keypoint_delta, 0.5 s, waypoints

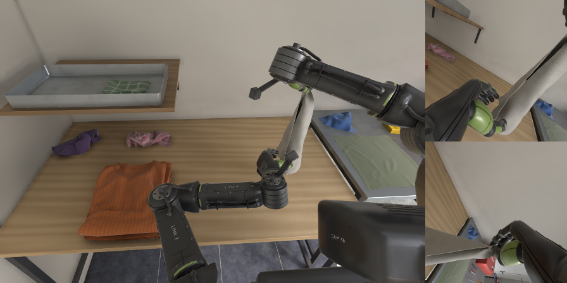R 284 316 613, 70 70 16, -5 -17 98, 0, tips 16 48 121, 23 57 126, 4 54 124, -12 50 122, -27 52 109. L 246 544 554, 72 42 56, 61 0 -79, 47, tips 15 -16 124, 21 -78 125, 4 -78 125, -13 -78 122, -28 -80 109. Base. Camera 777, 1 65 76, 100 -1 0

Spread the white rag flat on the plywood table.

R500501500t503521489i497483493m501493497r500500500l500501500 L504504508498501502504501495t500499500i500502500m500502500r500501500l500501500 B500500500
